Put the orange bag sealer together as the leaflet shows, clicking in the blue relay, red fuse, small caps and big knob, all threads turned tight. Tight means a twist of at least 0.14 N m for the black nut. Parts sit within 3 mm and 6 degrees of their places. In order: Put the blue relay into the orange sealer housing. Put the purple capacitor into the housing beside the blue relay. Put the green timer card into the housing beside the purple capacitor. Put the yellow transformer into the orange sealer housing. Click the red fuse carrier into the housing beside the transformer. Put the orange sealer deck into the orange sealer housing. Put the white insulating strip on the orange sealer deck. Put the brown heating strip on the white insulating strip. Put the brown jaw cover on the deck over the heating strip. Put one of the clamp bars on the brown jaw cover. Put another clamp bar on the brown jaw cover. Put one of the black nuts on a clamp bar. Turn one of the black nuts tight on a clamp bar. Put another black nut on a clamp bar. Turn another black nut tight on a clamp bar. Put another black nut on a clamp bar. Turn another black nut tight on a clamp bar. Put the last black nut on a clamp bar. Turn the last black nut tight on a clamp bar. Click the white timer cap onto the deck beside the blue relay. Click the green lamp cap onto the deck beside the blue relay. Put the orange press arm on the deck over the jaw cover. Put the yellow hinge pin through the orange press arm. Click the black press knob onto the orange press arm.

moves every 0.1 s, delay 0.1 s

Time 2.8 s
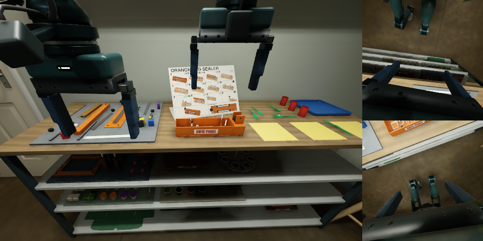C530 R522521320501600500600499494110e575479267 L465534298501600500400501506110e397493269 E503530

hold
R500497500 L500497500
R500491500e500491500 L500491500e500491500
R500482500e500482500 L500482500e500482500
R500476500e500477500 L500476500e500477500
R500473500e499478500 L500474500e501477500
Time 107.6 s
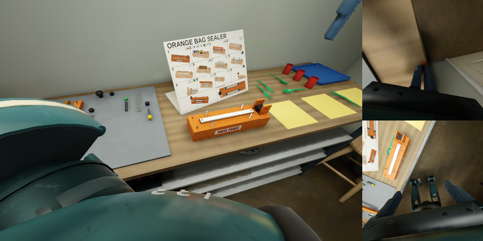C546 R568514298501600500583499444110e587473226 L322606305500600500402500520008e379529261 E534546

L483502494499507501500
L484502494499507500500
L488502496500506500500
L491502498500504501500
L495501499500502501500
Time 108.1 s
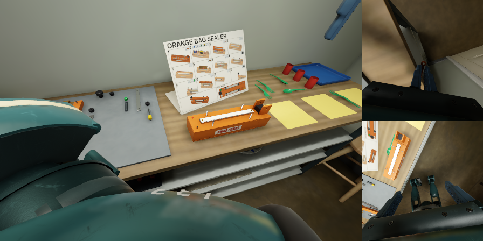C546 R568514298501600500583499444110e587473226 L315606303500600500406500533008e379534266 E534546

hold
L500500500500500500500
hold
hold
L500500500500500500492
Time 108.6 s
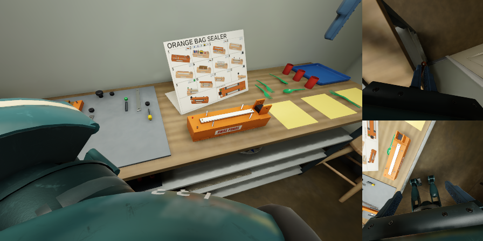C546 R569514298501600500583499444110e587473226 L314607302500600500406500535008e379535267 E534546

hold
hold
hold
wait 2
L500484500
L500467500
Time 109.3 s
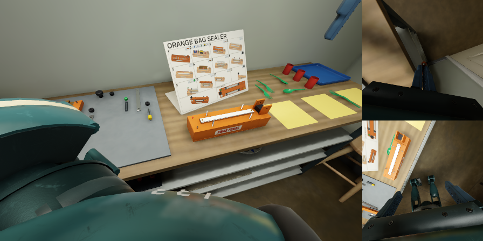C546 R568514298501600500583499444110e587473226 L314607302500600500406500535004e379535267 E534546

L500454499
L501449501
L503448501500503500500
L508454502500507500500
L520468504500512500500e506476480
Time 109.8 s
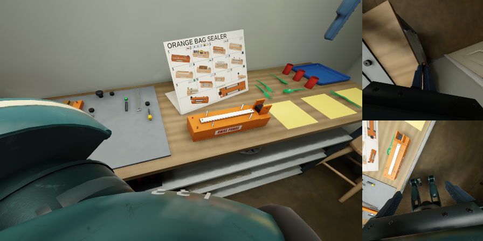C546 R568514298501600500583499444110e587473226 L315584303499600500407499536004e380521266 E534546

L532482506500516499500
L539492506500519499500
L542498507500519499500
L542501507500519499500
L541501507500519499500
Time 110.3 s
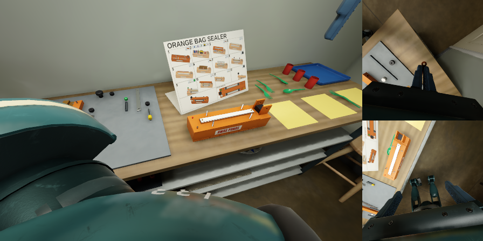C546 R568514298501600500583499444110e587473226 L331574306499600500421500561004e384510253 E534546

L537500507501517499500
L534501506500515499500e502505483
L533502506500515499500e492538478
L533502506500515499500e488559479
L533500506500516500500e491554487
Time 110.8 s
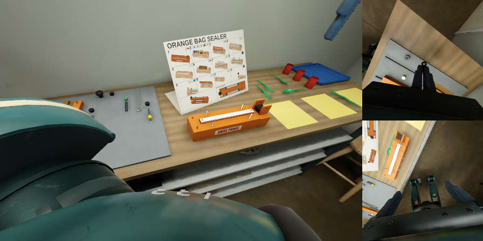C546 R568514298501600500583499444110e587473226 L350575309500600500443500582004e386512243 E534546

L537499507500517500500e496536493
L540500508500518500500e498521498
L541501507499519500500e499511499
L541501507499519499500e499504501
L542500507500519499500e499501503
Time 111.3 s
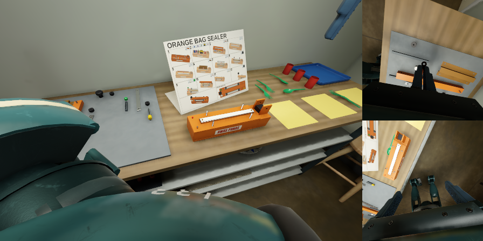C546 R569514298501600500583499444110e587473226 L370574313499600500472500596004e383530239 E534546

L542500507500519499500e498502506
L541500508500519499500
L541501508500519499500
L541501507500519500500
L542500507500519500500
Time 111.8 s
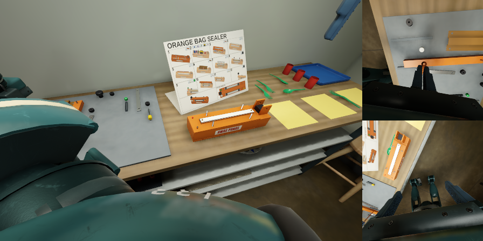C546 R568514298501600500583499444110e587473226 L392575317499600500506500600004e382530243 E534546

L541500507500518499500e496503523
L541500508500518499500e495504525
L541500508500519500500e495502528
L541500507500519500500e496501531
L541501507500519499500
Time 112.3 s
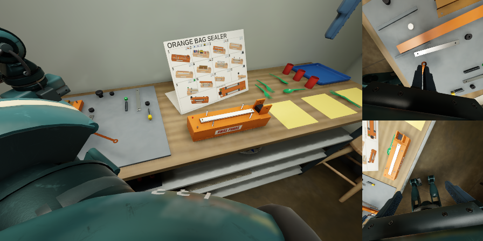C546 R568514298501600500583499444110e587472226 L414574321499600500540500592004e380531255 E534546

L540500508500519499500
L541500508499519500500
L541500507500518500500
L541500507500519499500
L541500507500519499500
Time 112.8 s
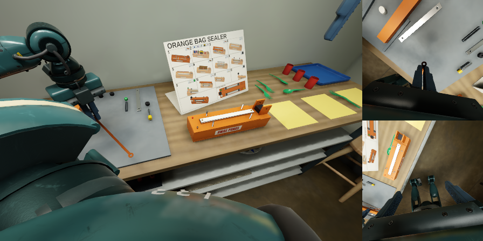C546 R569514298501600500583499444110e587473226 L436575324499600500569501573004e380531276 E534546

L541501508500519500500
L541501508500519500500
L541500508500519499500
L541500508500519499500
L541500508500518500500
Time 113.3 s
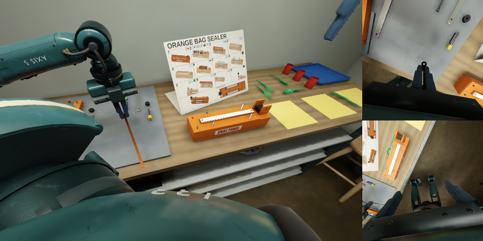C546 R568514298501600500583499444110e587473226 L457575328499600500590500544004e389533302 E534546

L541500507500518500500
L541500507500519500500
L541500508500519499500
L541500508500519499500e538504531
L541500508500519500500
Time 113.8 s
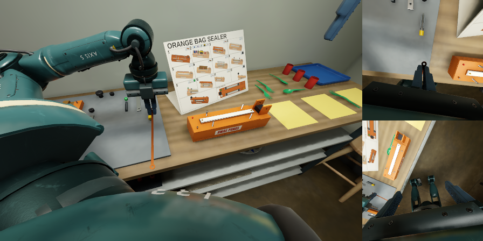C546 R568514298501600500583499444110e587473226 L477575332499600500599501515004e407538324 E534546

L541500507501519500500
L541501507500519500500
L541500508500519499500
L541500508500519499500
L541500507501518499500e538493512
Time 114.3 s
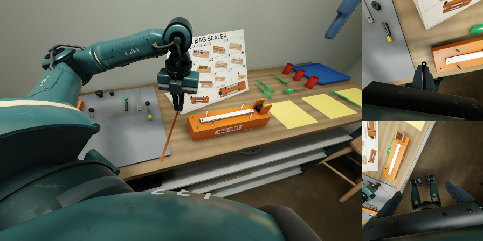C546 R568514298501600500583499444110e587472226 L501575336499600500597501476004e429539337 E534546

L541500507501518499500e537488510
L541499508500519499500
L541500508500519500500
L541501507500519500500
L542500507500519499500
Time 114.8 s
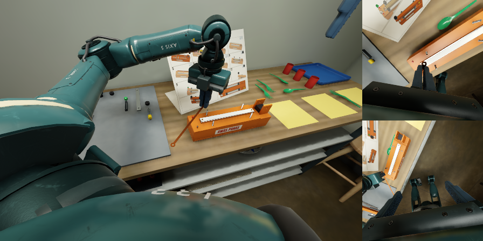C546 R568513298501600500583499444110e587472226 L523574341500600500583500445004e449536341 E534546

L541500508500519499500
L541500508501519500500
L541500508501519500500
L541500507500518499500
L541501507500518499500
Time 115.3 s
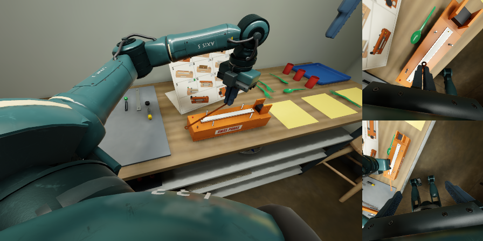C546 R568513298501600500583499444110e587472226 L545574344500600500559501419004e471535340 E534546

L541503508500519499500
L538510508501519499500
L532516506501517500500
L519521504500511500500
L507521502
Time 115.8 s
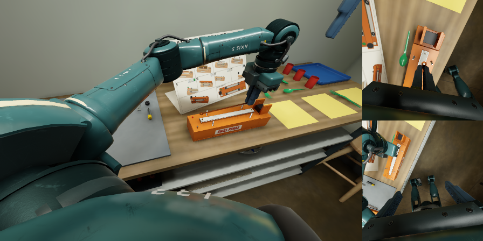C546 R568513298501600500583499444110e586472226 L563577348500600500532500405004e491534333 E534546

L500514501500501499500
L499505500
hold
hold
L500503501
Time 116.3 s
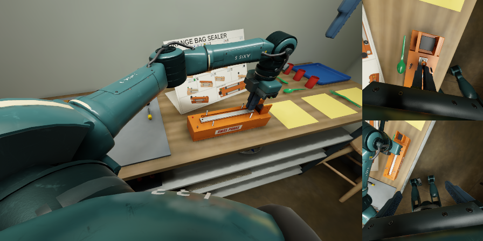C546 R568513298501600500583499444110e587472226 L567584348501600500525500403004e493537333 E534546

L501505502500499499500
L501504502
hold
hold
hold
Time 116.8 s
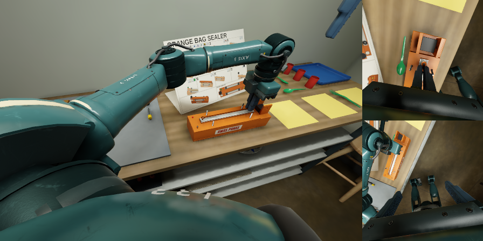C546 R569513298501600500583499444110e587472226 L567585349502600500526500403004e493538333 E534546

L500501500
L499503500
L499504500
L500505500
L500505500
L500505500
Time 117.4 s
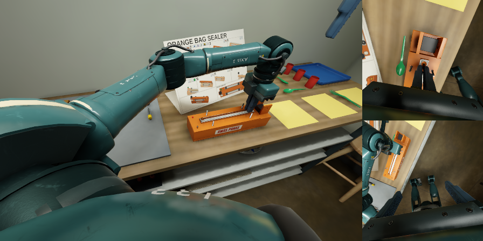C546 R569513298501600500583499444110e587472226 L567587349502600500526500403004e492539333 E534546

L500504500
L500506500
L500500500
hold
hold
hold
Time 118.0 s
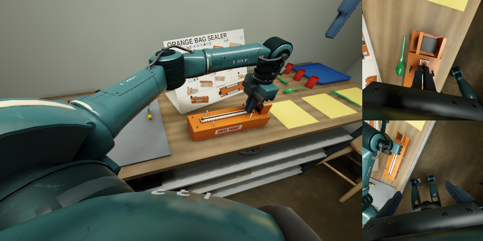C546 R569513298501600500583499444110e587472226 L567587349502600500526500403004e492539333 E534546

hold
hold
L500500500500500500510
L500500500500500500508
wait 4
L500485500
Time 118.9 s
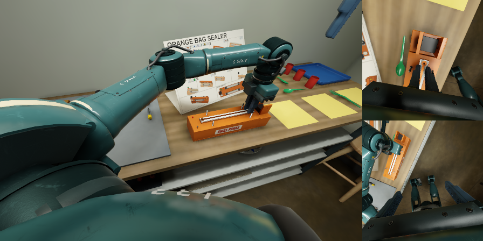C546 R568513298501600500583499444110e587472226 L567587349502600500526500403012e492539333 E534546

L497470501500499500500
L482466501501495500500
L463475502500491500527
L450486504500488500500
L445495504500488500500
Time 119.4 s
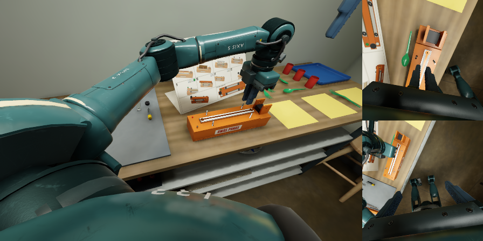C546 R569513298501600500583499444110e586472226 L559576349502600501532500405013e485534336 E534546

L444501502499488501500
L443502502499488501500
L443501503499488501500
L443501503499488501500
L443502503499488501500
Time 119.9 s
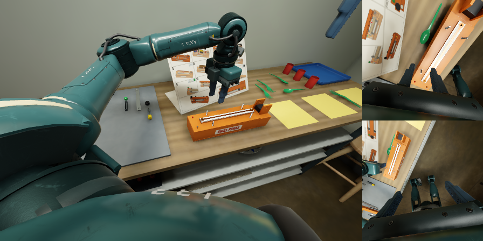C546 R569513298501600500583499444110e587472226 L530574351502600501552500415039e456536342 E534546

L443502503500488500500
L444501503500488500500
L444501503499488501500
L444502503499488501500
L444503503499488501500
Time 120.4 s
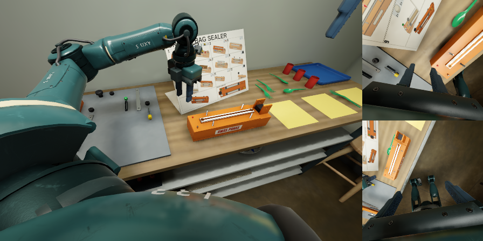C546 R569513298501600500583499444110e587472226 L501575353501600501569500428039e428537336 E534546

L444504503499488501500
L445504503500488500500
L445505503500488500500
L445506503500489501500
L444506503500489501500
